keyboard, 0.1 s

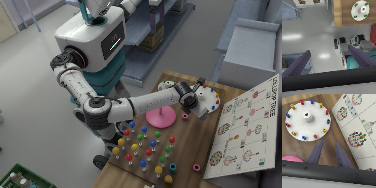R 227 746 561, 42 86 28, 55 0 -83, 42. L 60 565 1052, 0 100 0, -40 0 -92, 128. Base. Camera 823, -4 73 68, 100 6 0

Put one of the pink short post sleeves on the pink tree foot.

R> a15 w4 q4
